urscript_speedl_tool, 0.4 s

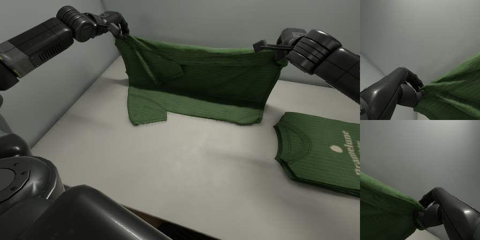R 316 313 516, 15 86 48, 26 -50 83, 1, tips 15 42 123, 20 58 126, 4 58 125, -13 52 122, -27 54 109. L -230 316 683, 15 87 48, -26 50 -82, 0, tips 17 -43 122, 21 -59 125, 4 -57 125, -13 -53 122, -28 -55 109. Base. Head 29 49. Camera 557, -2 78 62, 100 3 0

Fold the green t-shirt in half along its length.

speedl(in_tool([0.003, -0.080, -0.033, 0.14, 0.01, 0.01]), a=5) # right
rq_move(255) # right
set_thumb([0.000, 0.000, 0.000]) # right
set_index([0.000, 0.000, 0.000]) # right
set_middle([0.000, 0.000, 0.000]) # right
set_ring([0.000, 0.000, 0.000]) # right
set_little([0.000, 0.000, 0.000]) # right
speedl(in_tool([0.001, 0.082, -0.032, -0.15, 0.00, -0.02]), a=5) # left
rq_move(255) # left
set_thumb([0.000, 0.000, 0.000]) # left
set_index([0.000, 0.000, 0.000]) # left
set_middle([0.000, 0.000, 0.000]) # left
set_ring([0.000, 0.000, 0.000]) # left
set_little([0.000, 0.000, 0.000]) # left
set_base([0.000, 0.000, 0.000])
set_head([0.00, 0.00])
